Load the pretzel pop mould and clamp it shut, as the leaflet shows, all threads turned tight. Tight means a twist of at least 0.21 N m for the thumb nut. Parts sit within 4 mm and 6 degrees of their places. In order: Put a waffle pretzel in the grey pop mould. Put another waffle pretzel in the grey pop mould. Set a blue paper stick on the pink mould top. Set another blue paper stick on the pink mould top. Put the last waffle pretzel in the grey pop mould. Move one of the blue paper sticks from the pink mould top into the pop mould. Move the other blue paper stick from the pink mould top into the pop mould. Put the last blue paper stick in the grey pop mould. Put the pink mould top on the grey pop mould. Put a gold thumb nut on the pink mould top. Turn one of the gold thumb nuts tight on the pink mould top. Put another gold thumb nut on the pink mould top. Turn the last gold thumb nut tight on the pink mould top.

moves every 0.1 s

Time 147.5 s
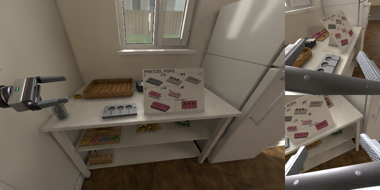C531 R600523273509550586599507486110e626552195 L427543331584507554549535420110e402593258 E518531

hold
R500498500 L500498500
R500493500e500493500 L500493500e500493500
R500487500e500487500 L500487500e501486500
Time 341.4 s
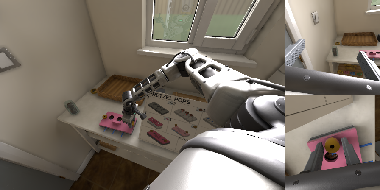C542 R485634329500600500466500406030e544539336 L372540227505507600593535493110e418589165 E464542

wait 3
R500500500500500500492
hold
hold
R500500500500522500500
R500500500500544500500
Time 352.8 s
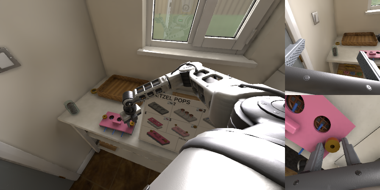C542 R485635329500600500572500569038e550550334 L372540227505507600593535493110e418589165 E464542

R500500500500448500500e496493502
R500500500500449500500
R500500500500449500500
R500500500500448500500
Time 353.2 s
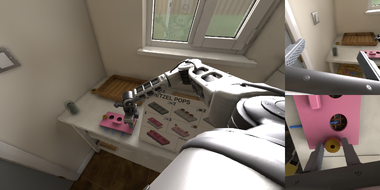C542 R485635329500600500505500600038e549548335 L372540227505507600593535493110e418589165 E464542

R500500500500448500500e496492502
R500500500500448500500
R500500500500449500500
R500500500500449500500
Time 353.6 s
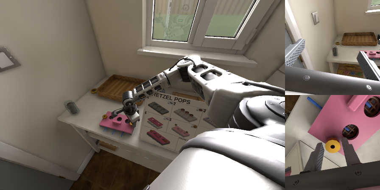C542 R485635329500600500435500576038e548545335 L372539227505507600593535493110e418589165 E464542

R500500500500448500500
R500500500500448500500
R499500500500449500500
R500500500500449499500e495493501
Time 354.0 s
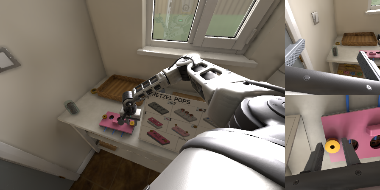C542 R485635329500600500400500510038e547544336 L372539227505507600593535493110e418589165 E464542

R500500500500448499500
R500500501500448500500
R500500500500449500500
R500500500500449500500
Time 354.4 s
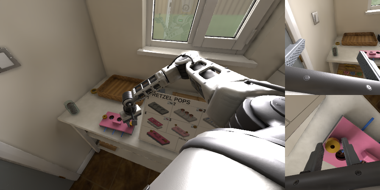C542 R485635329500600501421500438038e545542336 L372540227505507600593535493110e418589165 E464542

R500500500500448500500e495492501
R500500500500452500500
R500499500500469500500
hold
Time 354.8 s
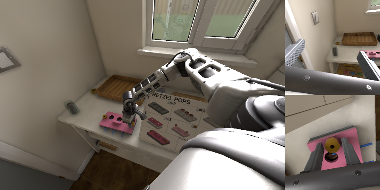C542 R485635329499600500466500406038e544539336 L372540227505507600593535493110e418589165 E464542

hold
hold
R500501500500500499483
hold
hold
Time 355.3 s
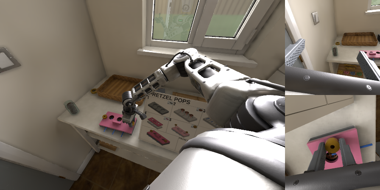C542 R485635329500600500467501406028e543539336 L372540227505507600593535493110e418589165 E464542

R500500500
hold
R500500500500500500491
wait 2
R500500500500522500500
R500500500500543500500
R500500500500551500500
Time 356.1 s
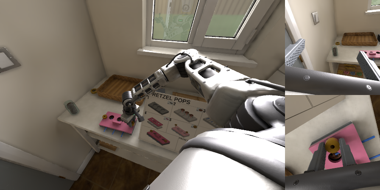C542 R485635329500600500440501420028e544540336 L372540227505507600593535493110e418589165 E464542

R500500500500551500500
R500500500500551500500
R500500499500552500500
R500500499500552500500e502502500
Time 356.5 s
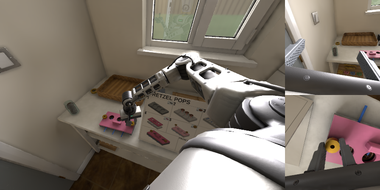C542 R485635329501600500401500484028e546543336 L372540227505507600593535493110e418589165 E464542

R500500499500552500500
R500500499500551500500
R500500499500551500500
R500500499500552500500
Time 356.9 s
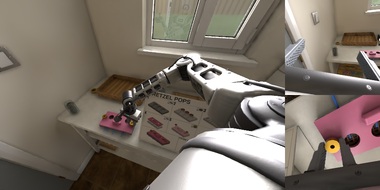C542 R485635329500600500417500556028e547544336 L372539227505507600593535493110e418588164 E464542

R500500499500552500500
R500500499500551500500e502503499
R500500499500551500500
R500500499500552500500
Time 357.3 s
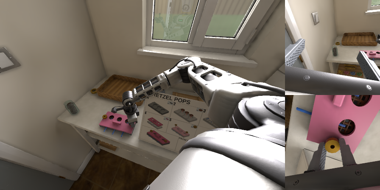C542 R485635329500600500478500598028e548546335 L372540227505507600593535493110e418589164 E464542

R500500499500552500500
R500500499500552500500
R500500499500552500500
R500500499500551500500e502503499
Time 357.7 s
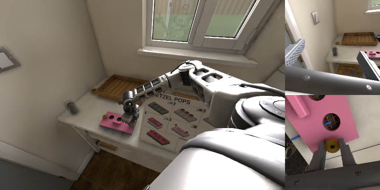C542 R485635329500600500552500585028e550550334 L372540227505507600593535493110e418589164 E464542

R500500499500551500500
R500500499500552500500
R500500499500548500500
R500500499500530500500
